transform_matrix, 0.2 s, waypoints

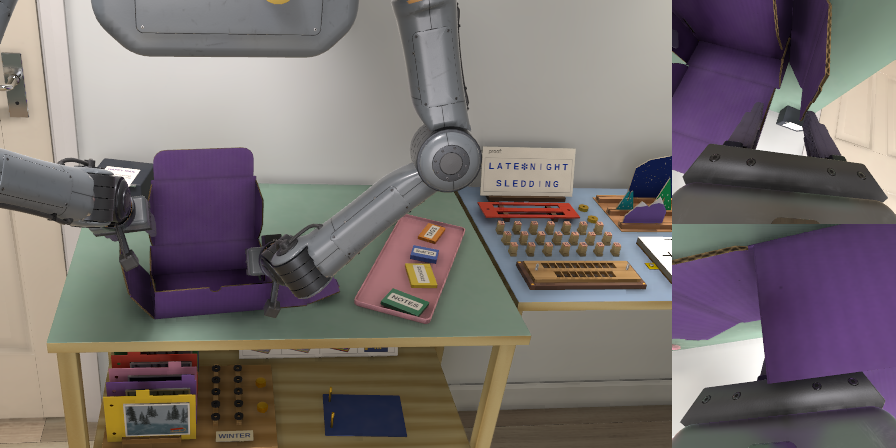R 219 -104 52, 84 4 -54, -5 100 0, 2. L 204 137 140, 69 -18 -70, 10 98 -16, 57. Base. Camera -1019 105 870, 83 -23 -50, -22 -97 8
right matrix: -0.536 -0.053 0.842 0.219 -0.028 0.999 0.045 -0.104 -0.844 0.000 -0.537 0.052; gripper: 0.002
left matrix: -0.714 0.099 0.693 0.204 -0.039 0.983 -0.181 0.137 -0.699 -0.156 -0.698 0.140; gripper: 0.057
base: 0.000 0.000 0.000

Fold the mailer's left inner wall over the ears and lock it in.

right matrix: -0.547 -0.060 0.835 0.216 -0.032 0.998 0.050 -0.102 -0.837 0.000 -0.548 0.048; gripper: 0.005
left matrix: -0.708 0.157 0.688 0.202 -0.031 0.967 -0.252 0.164 -0.705 -0.200 -0.680 0.144; gripper: 0.064
